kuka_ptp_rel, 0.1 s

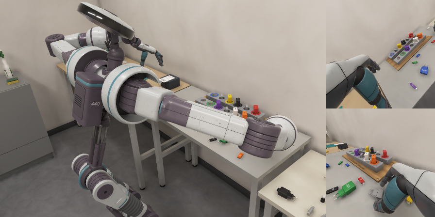R joints 90 68 -99 90 136 -34 -29, 663 -338 44, -24 49 -84, 90 44 0, 32, tips 21 22 154, 21 94 155, 9 55 93. L joints 67 95 -42 131 79 -57 28, 535 397 325, 0 0 -100, -97 26 0, 119, tips 22 14 152, 30 -130 154, 6 -130 154. Torso joints 498. Base. Camera -432 -1093 1008, 49 72 -50, 79 -61 -9

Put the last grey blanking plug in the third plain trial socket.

R: PTP_REL {A1 -0.47, A2 -0.14, A3 0.40, A4 -0.42, A5 0.80, A6 -0.42, A7 -0.51}
R: GRIP(32.3)
